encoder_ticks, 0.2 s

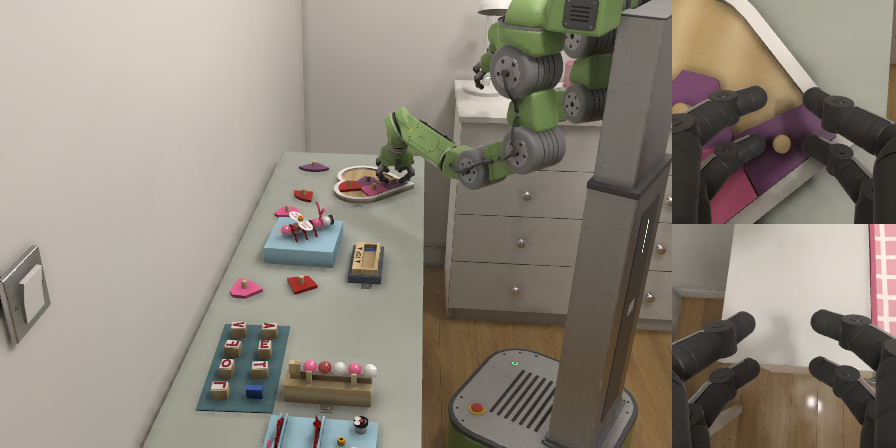R joints 34 -10 69 66 20 -104 140, 507 -559 213, 37 -53 -77, -82 -57 0, 35, tips 18 -26 146, 18 26 146, -18 26 147, -18 -26 147. L joints -19 -15 61 54 44 -82 78, 555 -56 42, 35 -47 -81, -80 -60 0, 22, tips 18 19 147, 18 -19 147, -18 -21 146, -18 21 146. Torso joints 662. Base. Camera -505 1657 899, 53 -72 -45, -80 -59 -1
2441,1929,2828,2803,2273,861,3639,35,18,-26,146,18,26,146,-18,26,147,-18,-26,147,1826,1875,2738,2662,2544,1113,2935,22,18,19,147,18,-19,147,-18,-21,146,-18,21,146,662,0,0,2048

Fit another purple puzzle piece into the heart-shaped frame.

2441,1929,2828,2803,2273,861,3639,35,18,-26,146,18,26,146,-18,26,147,-18,-26,147,1827,1865,2770,2671,2556,1076,2960,28,18,23,147,18,-23,147,-18,-24,147,-18,25,147,662,0,0,2048
